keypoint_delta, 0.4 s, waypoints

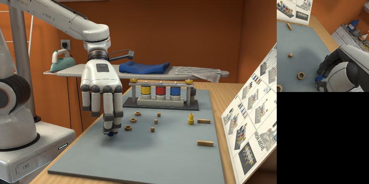R -85 281 679, -3 99 -12, 28 -11 -96, 17, tips 22 47 176, 34 85 178, 9 86 178, -14 57 93, -30 55 84. Base. Camera 320, 0 26 97, 100 1 0

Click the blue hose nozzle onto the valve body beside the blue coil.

R500500500503499491498501509t500504500i500494500m500494500r500500499l501500500 B500500500
